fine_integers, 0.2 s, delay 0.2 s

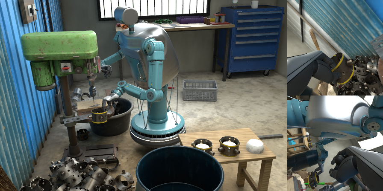R 311 -251 209, 47 73 -50, -30 67 69, 7, tips 15 36 121, 24 65 124, 4 51 120. L 499 99 86, 43 17 -89, -83 -32 -46, 0, tips 16 -39 124, 21 -52 126, 4 -55 125. Base. Camera 1139 1700 897, -47 -79 -38, -85 52 -4
31054,-25110,20935,-969,23161,10894,667,1547,3632,12086,2372,6512,12437,447,5085,12033,49865,9923,8646,-22458,15313,-3712,0,1568,-3948,12389,2122,-5187,12566,412,-5499,12468,0,0,0

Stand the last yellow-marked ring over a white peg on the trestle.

30989,-25086,21006,-972,23177,10910,5119,1442,1422,12308,2262,8029,12612,299,7932,12555,50165,21938,10404,-24004,12093,-2982,0,1874,-5696,11685,2019,-3974,11990,440,-4920,12170,5,20,5
